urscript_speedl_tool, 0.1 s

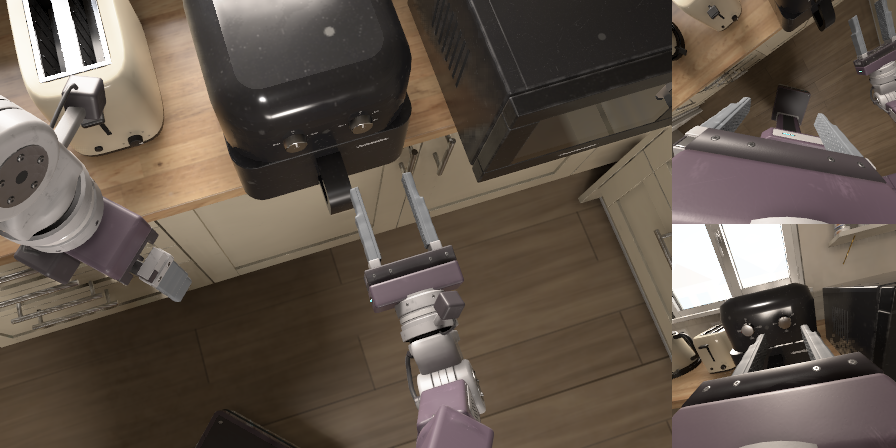R 56 809 275, -29 1 96, 96 -2 29, 58. L -201 602 141, 0 100 0, 89 0 -47, 110. Camera 1950, 0 96 28, 100 0 0

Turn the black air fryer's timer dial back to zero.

speedl(in_tool([0.002, 0.003, -0.003, 0.00, 0.00, 0.00]), a=5) # right
rq_move(121) # right
speedl(in_tool([0.000, 0.000, 0.000, 0.00, 0.00, 0.00]), a=5) # left
rq_move(0) # left
